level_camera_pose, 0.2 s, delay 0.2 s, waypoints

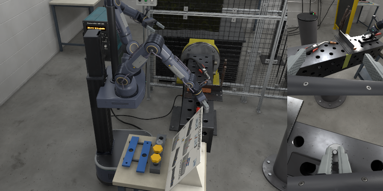R 371 1016 1424, 52 85 11, 19 1 -98, 10. L 98 751 2055, 73 30 -61, -63 -6 -78, 110. Base. Camera 1177, -1 55 83, 100 2 0
R593754606552585511519501402010 L525688764573530439437494422110 B500500500

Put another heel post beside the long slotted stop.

R593754606552585511520500402034 L524688764
